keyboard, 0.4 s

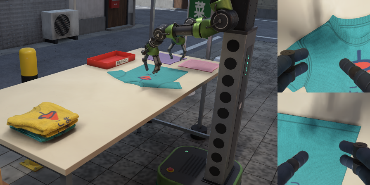R 271 506 2043, -3 100 -4, 96 1 -27, 45, tips 0 -31 146, 12 31 147, -12 31 146. L 92 506 1734, 2 100 4, -70 -1 71, 45, tips 0 32 146, 12 -30 147, -12 -30 147. Base. Camera 603, 1 35 94, 100 -4 0

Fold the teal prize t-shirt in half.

R> f10 w1 x1 L> f10
